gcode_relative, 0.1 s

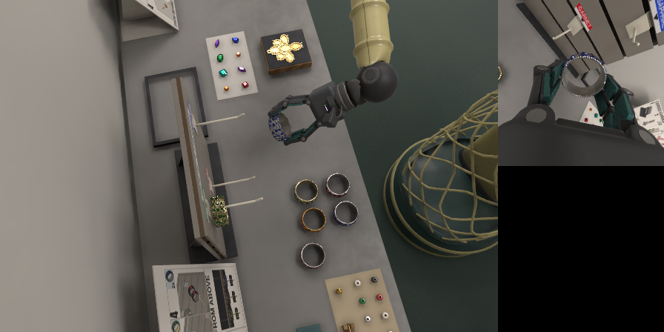R 781 -266 215, 82 -21 -54, 13 -84 53, 67. Base. Camera 994 88 1063, -10 -32 -94, -91 41 -4

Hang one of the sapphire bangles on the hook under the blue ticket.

G91 G1 X5.5 Y-5.6 Z9.7 A-0.5 B-3.8 C-0.6 S61.2
